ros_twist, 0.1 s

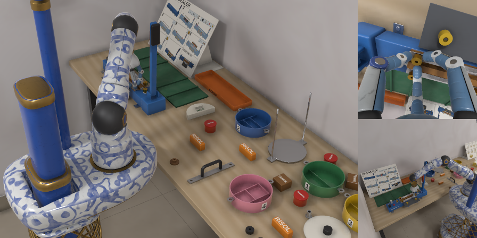R 373 462 74, 11 -12 -99, 29 95 -9, 23, tips 0 -20 147, 17 10 146, -17 10 147. Base. Camera -443 -1284 1245, 42 70 -58, 86 -51 0

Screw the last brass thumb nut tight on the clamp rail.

twist: {linear: {x: -0.006, y: 0.000, z: -0.002}, angular: {x: -0.18, y: 0.25, z: 2.12}}
gripper: {position: 0.024}
thumb: {thumb_x: 0.000, thumb_y: 0.000, thumb_z: 0.000}
index: {index_x: 0.000, index_y: 0.000, index_z: 0.000}
middle: {middle_x: 0.000, middle_y: 0.000, middle_z: 0.000}
cmd_vel: {linear: {x: 0.000, y: 0.000}, angular: {z: 0.00}}
